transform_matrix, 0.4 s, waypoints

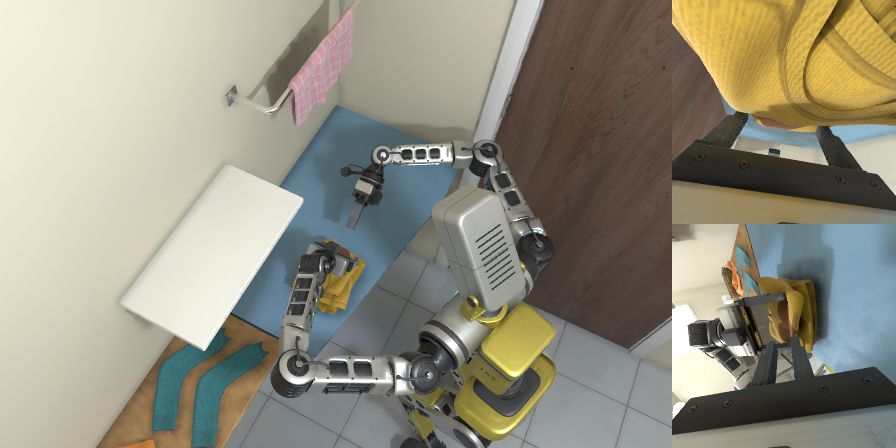R 462 18 111, -28 84 -47, 15 -45 -88, 20. L 440 92 67, 19 -62 -76, 96 29 0, 94. Base. Camera -108 639 1554, 36 -35 -86, -70 -71 0
right matrix: 0.946 0.154 -0.284 0.462 0.323 -0.445 0.835 0.018 0.002 -0.882 -0.471 0.111; gripper: 0.020
left matrix: -0.221 0.957 0.190 0.440 0.729 0.291 -0.619 0.092 -0.648 0.002 -0.762 0.067; gripper: 0.094
base: 0.000 0.000 0.000

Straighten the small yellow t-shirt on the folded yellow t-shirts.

right matrix: 0.949 0.165 -0.268 0.458 0.315 -0.504 0.805 0.018 -0.002 -0.848 -0.530 0.114; gripper: 0.025
left matrix: -0.219 0.957 0.191 0.440 0.721 0.291 -0.629 0.092 -0.657 0.000 -0.754 0.077
